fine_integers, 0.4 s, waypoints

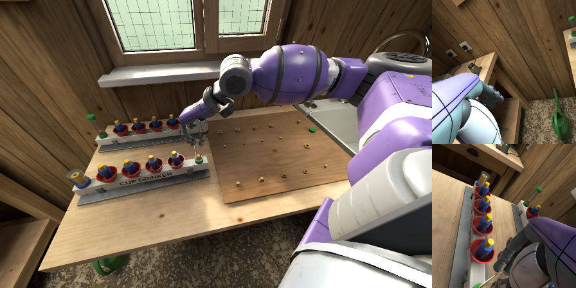R 440 -251 151, -1 0 -100, 83 56 -1, 12, tips 14 30 126, 23 55 125, 6 59 124, -10 43 56. L 399 360 341, 0 0 -100, -100 0 0, 96, tips 15 12 123, 21 -106 124, 4 -106 125, -13 -107 122. Base. Head -44 44. Camera 147 -58 472, 52 -50 -70, -69 -72 0
44044,-25111,15103,-14782,-27664,59,1227,1442,2969,12572,2332,5497,12482,626,5894,12442,-982,4285,5558,39948,36002,34068,22205,-22197,-1,9600,1507,1200,12309,2107,-10567,12423,399,-10621,12530,-1252,-10689,12154,0,0,0,-7648,7686

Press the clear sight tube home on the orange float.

44384,-24478,15032,-14768,-27682,58,0,1634,4735,12077,2227,5081,12374,602,5393,12185,-984,4288,5551,39941,36078,34051,22202,-22195,7,9600,1507,1200,12309,2107,-10566,12423,399,-10620,12530,-1252,-10689,12154,-1,-1,-2,-7639,7685
